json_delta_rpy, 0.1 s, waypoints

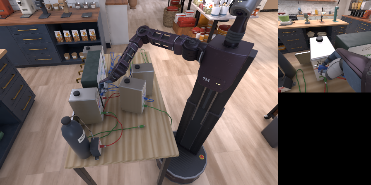R 424 -538 1135, 56 22 -80, 19 -97 -14, 3, tips 11 29 104, 14 50 106, 5 38 52, -8 36 47, -18 35 43. Base. Camera 804 69 1830, -55 -44 -71, -62 78 0

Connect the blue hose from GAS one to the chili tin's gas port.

{"arm": {"position": {"x": -7.2, "y": 17.9, "z": -48.8}, "rotation": {"roll": 3.8, "pitch": 6.0, "yaw": -15.4}, "grip": 0.00, "thumb": {"thumb_x": 4.4, "thumb_y": 29.6, "thumb_z": -14.8}, "index": {"index_x": 5.3, "index_y": -30.0, "index_z": -16.1}, "middle": {"middle_x": 0.0, "middle_y": -0.2, "middle_z": 0.2}, "ring": {"ring_x": -0.2, "ring_y": 0.2, "ring_z": -0.2}, "little": {"little_x": 0.6, "little_y": -0.7, "little_z": 0.6}}, "base": {"forward": 0.1, "left": -1.1, "turn_left": 0.0}}
